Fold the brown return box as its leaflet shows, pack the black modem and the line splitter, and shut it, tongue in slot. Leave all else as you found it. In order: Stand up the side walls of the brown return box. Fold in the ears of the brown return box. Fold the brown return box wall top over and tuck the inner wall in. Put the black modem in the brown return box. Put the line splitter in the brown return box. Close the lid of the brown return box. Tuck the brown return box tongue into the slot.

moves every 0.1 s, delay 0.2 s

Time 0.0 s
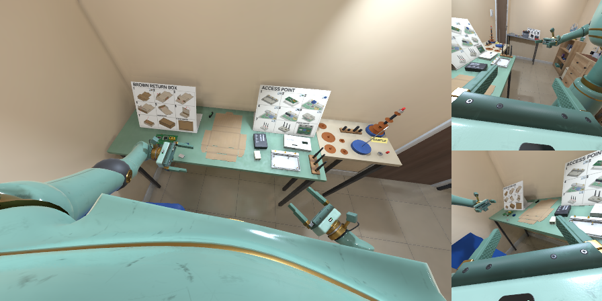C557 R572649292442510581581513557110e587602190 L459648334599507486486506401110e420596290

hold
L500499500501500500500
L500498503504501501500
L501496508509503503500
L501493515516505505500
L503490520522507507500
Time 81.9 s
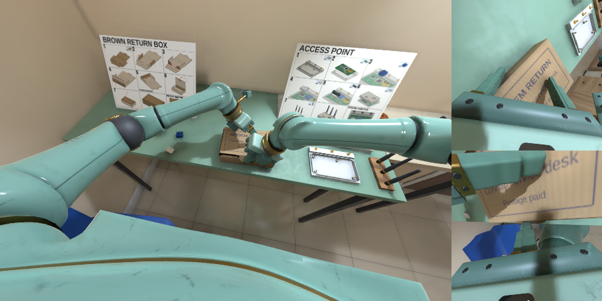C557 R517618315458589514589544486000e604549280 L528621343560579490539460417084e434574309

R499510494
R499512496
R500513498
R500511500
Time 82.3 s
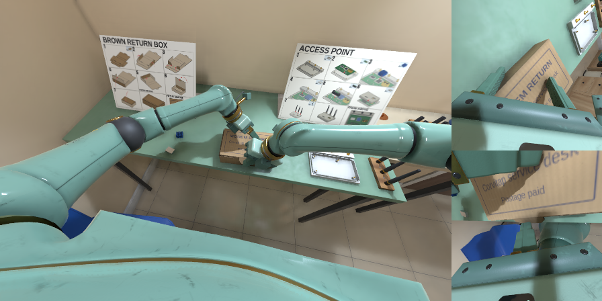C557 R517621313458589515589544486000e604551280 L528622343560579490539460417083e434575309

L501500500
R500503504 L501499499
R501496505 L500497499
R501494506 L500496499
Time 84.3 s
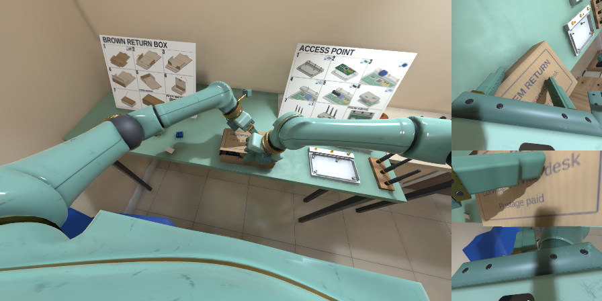C557 R517619316458589514589544486000e604549280 L528619343560579490539460417083e434574309

L500505499
R500500501 L500505499
L500506499
hold
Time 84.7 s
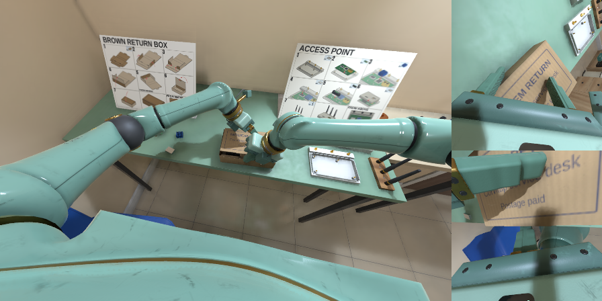C557 R517619316458589515589544486000e604549280 L528619343561579490539459417084e434574309

R501499502 L499507498
hold
hold
hold
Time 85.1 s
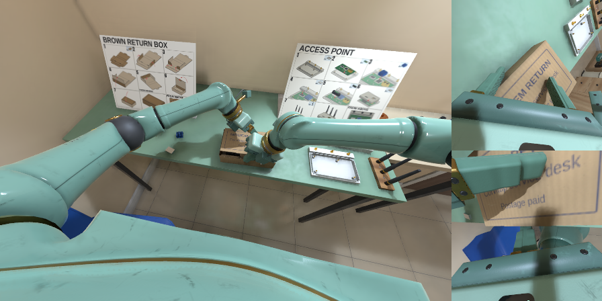C557 R517619316458589514589544486000e604549281 L528620344561578489539459418084e434575309

R500500501 L500504499
R500500500 L500502499
R500500499 L500501499
hold
R500499499
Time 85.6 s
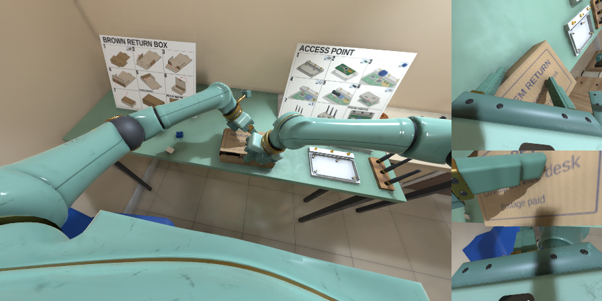C557 R517619316458589514589544486000e604549280 L528619343561578489539458418084e434575309

L500502499
L500503499e499498501
L500504499
L499505499
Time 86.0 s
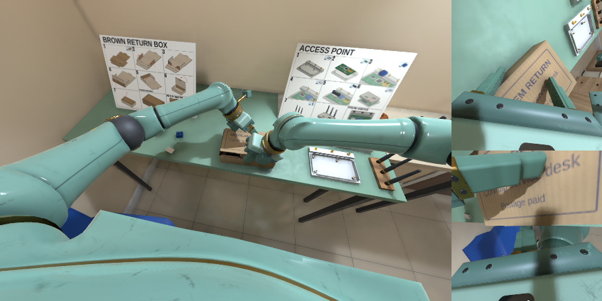C557 R517618316458589515589544486000e604549280 L528619343561579489539459418084e434574309

L499506499
R500500501 L499507499
hold
L499508499
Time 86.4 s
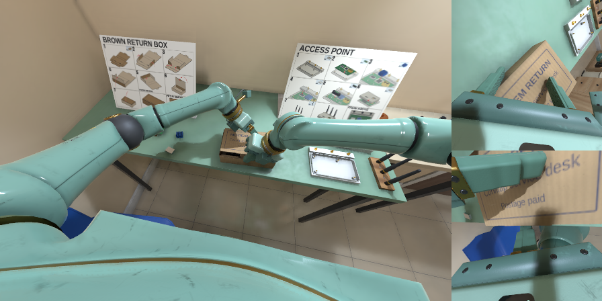C557 R517618316458589515589544486000e604549280 L528619343561578489539459418084e434574310

hold
hold
R501500500 L500504499
R500500499 L500501499
L500500499
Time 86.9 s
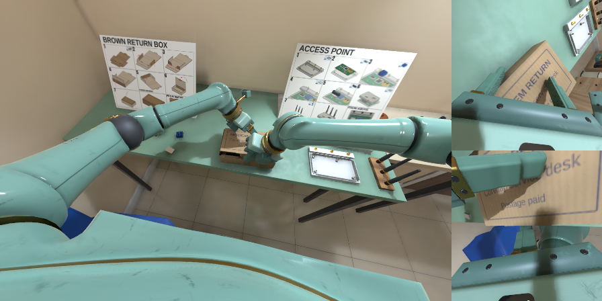C557 R517618316458589515589544486000e604549281 L528620343562578489538458418084e434574310

R500499498 L500499499
R500499499
L500501499
L499503500
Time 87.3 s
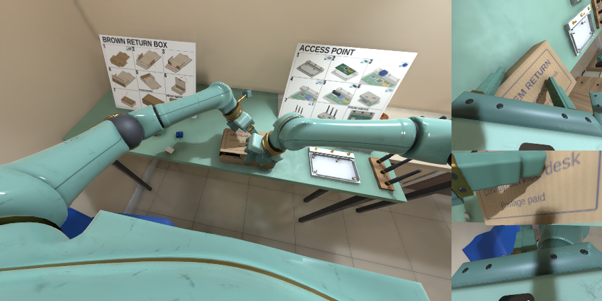C557 R517618315458589515589544486000e604549280 L528619343560579489539459417083e434574310

L499504500
L499505500
L499505499
L499506499
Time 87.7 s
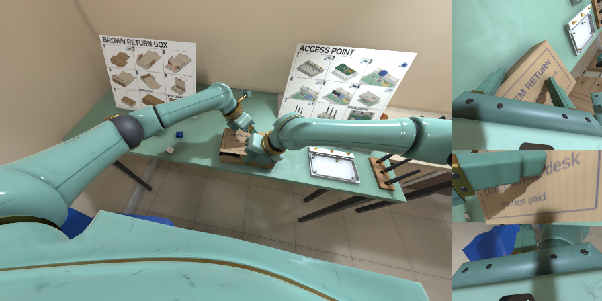C557 R517618316458589515589544486000e604549280 L528620343561579490539459417083e434574310

hold
L499506499
R500500501
hold
hold
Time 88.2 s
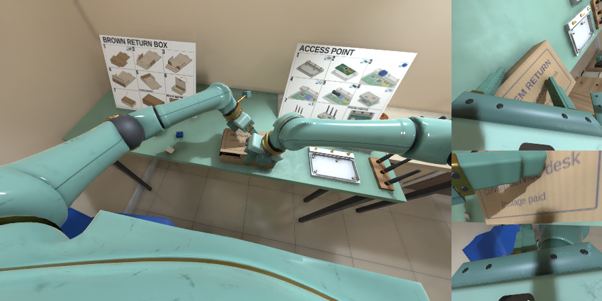C557 R517618316458589515589544486000e604549280 L528620343561578489539458418084e434574310

R501500502
R501499504 L499507498
R501499505
R501500505
R501500500
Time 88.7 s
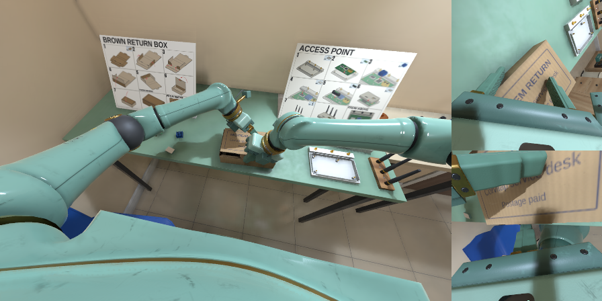C557 R517618316458589514589544486000e604549281 L528620344562578489539458418084e434574310

R500500494 L500506498
R499505492 L500506499
R499511494
R500511499 L500506499
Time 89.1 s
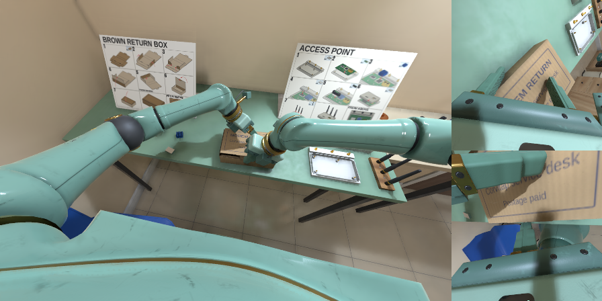C557 R517619315458589515589544486000e604549280 L528621343561578489538459417084e434574309

R501507504 L500507499
R501502506
R501500505
R501500505
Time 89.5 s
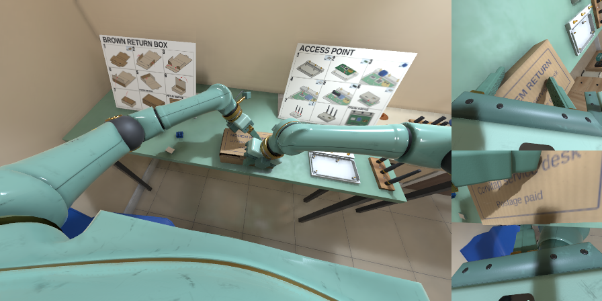C557 R517622315458589515589544486000e604552280 L528621343561578489538458418084e434575309

L500506499
R500497500
R500494496
R500487495
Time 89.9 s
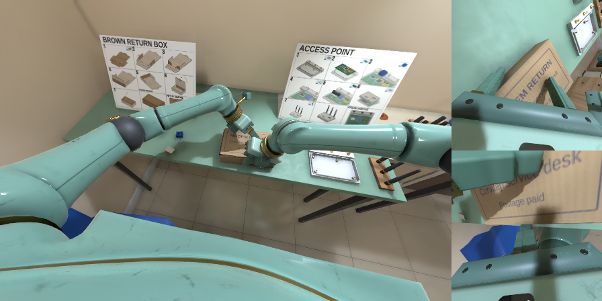C557 R517623315458590514589544486000e603552280 L528622343561579490539459417083e434575309

R500482497e502485502
R501485505
R501493512
R501502511
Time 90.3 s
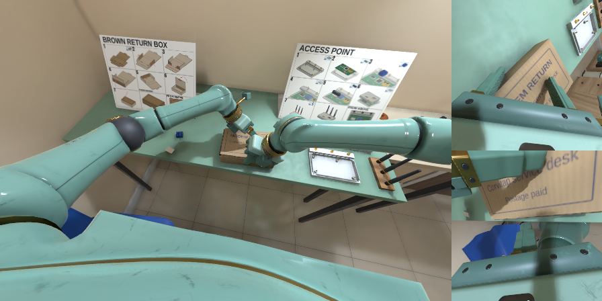C557 R517617314458589515589544486000e605549280 L528622343561579490539459417083e434575309

R501509505
R501511501
R500509500
R500502499
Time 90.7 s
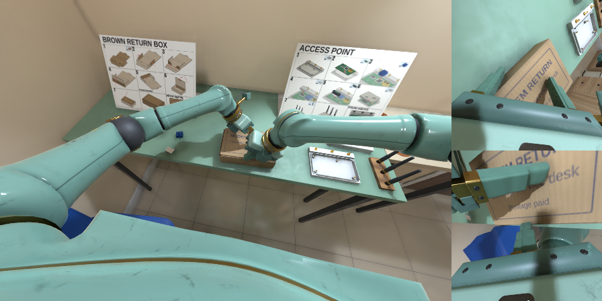C557 R517618318458589515589544486000e603548281 L528622343561579490539459417083e434575309

R500496497
R499489492
R499484488
R499488492 L500501499
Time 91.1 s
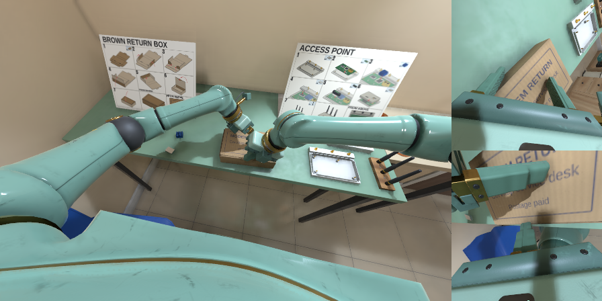C557 R517617317458589515589544486000e604548280 L528622343561579489539459417084e434575309

R499495497
L500501499
hold
R500499499 L500500500
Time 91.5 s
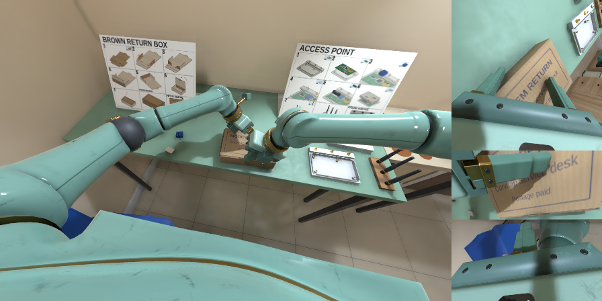C557 R517613314458589515589544486000e605545280 L528622343561579489539459418083e434575309

R502493499 L501496503
R505486499501500499516 L501489507
R516483498503501497500 L500478508500499500500
R528483495505502495526 L495471506500496501500
R539481493507503493500 L482471500498489503500
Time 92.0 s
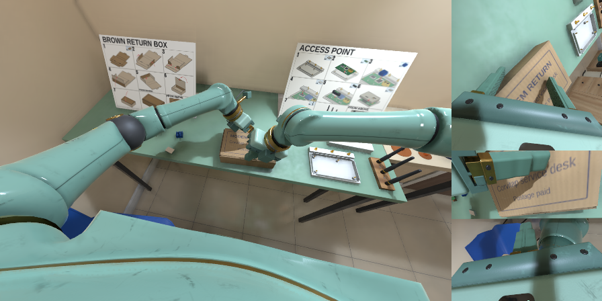C557 R518610314458590515589544486012e606543280 L528620344560579490539459417083e435574310

R547479492508503491520 L469475495496481504503
R548478491508503491500 L461478493495477505500
R545479492508503491511 L459479492495476505500
R537484494507502493500 L460480491494476505500
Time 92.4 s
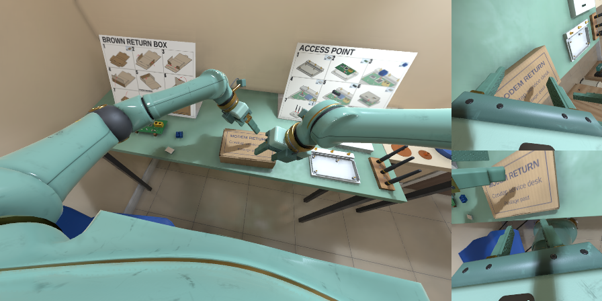C557 R533603311467591525592537486059e616536271 L521609345559581497553459426086e426568311

R529488495505502494500 L459480491494476506503
R516493497 L459480492494476506500
L461482492495477505500
L466485492495481504500
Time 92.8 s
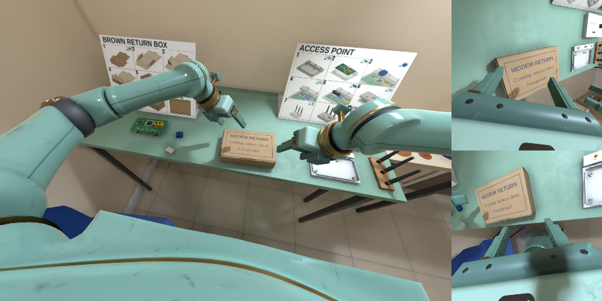C557 R549595309477591536595529487070e625532258 L504600342551585510577459452089e409560309

L474487494496485504500
L486493496
L495497499499497501500
L499500500
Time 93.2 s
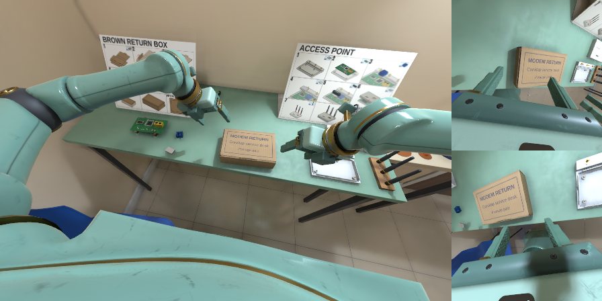C557 R550595309479591536595528486070e626531258 L491594339542589518590462478089e399553306

hold
hold
hold
hold
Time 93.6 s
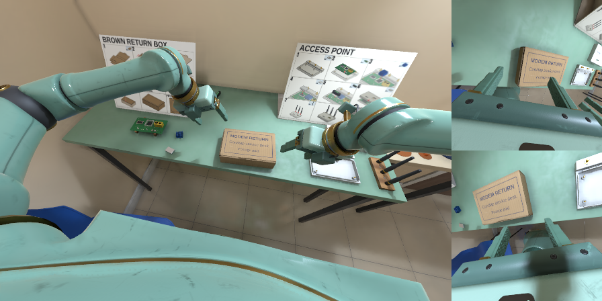C557 R550595309479591536595528486070e626531258 L489593338541589518591462481089e398552306

hold
hold
hold
hold
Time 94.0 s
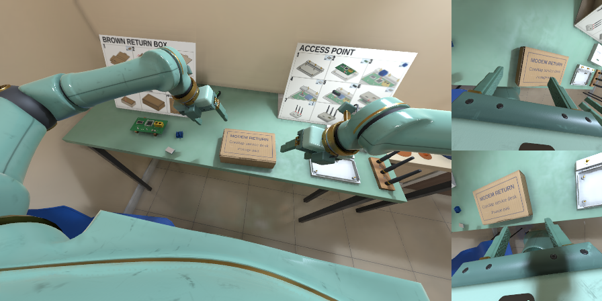C557 R550595309479591536595528486070e626531258 L489593338541589518591462481089e398552306

hold
hold
hold
hold
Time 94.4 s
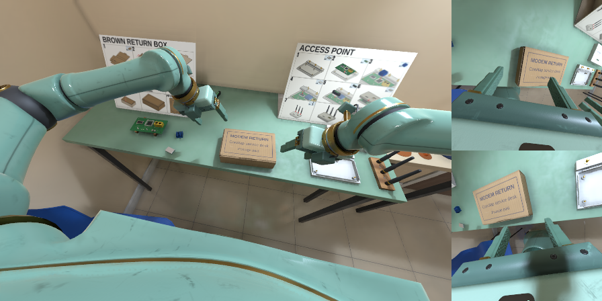C557 R550595309479591536595528486070e626531258 L489593338541589518591462481089e398552306

done
